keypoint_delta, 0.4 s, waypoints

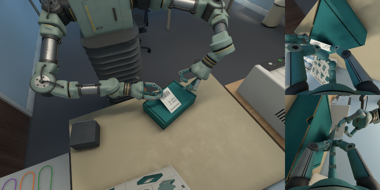R 48 576 422, 97 24 -1, 21 -88 -43, 0, tips 0 -8 146, 5 4 146, -6 4 146. L 175 572 445, -53 82 -22, 76 58 31, 9, tips 0 0 147, 16 -9 108, -17 -9 109. Base. Camera 704, -6 81 58, 100 7 0

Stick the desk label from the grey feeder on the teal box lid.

R500500499489528513495524504t500512493i485490490m514492490 L498501492503502501496497499i500500500m500500500 B500500500
